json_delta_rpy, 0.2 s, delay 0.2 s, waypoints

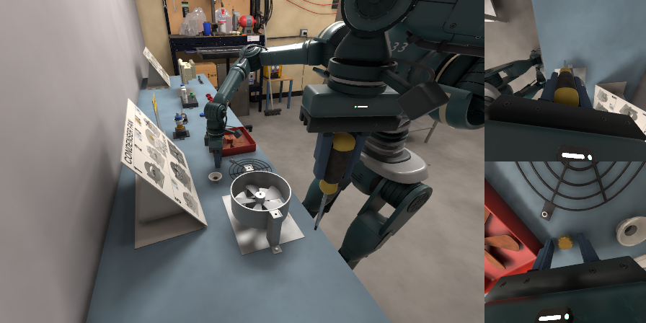R 488 -245 14, 0 -1 -100, 31 95 -1, 46. L 411 270 312, 0 0 -100, 96 -28 0, 29. Base. Camera 623 483 508, -26 -79 -56, -95 31 0

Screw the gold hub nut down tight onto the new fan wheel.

{"right": {"position": {"x": 0.3, "y": -0.3, "z": 0.5}, "grip": 0.00}, "left": {"position": {"x": 0.0, "y": 0.1, "z": 0.5}, "grip": 0.00}, "base": {"forward": 0.1, "left": -0.1, "turn_left": 0.0}}
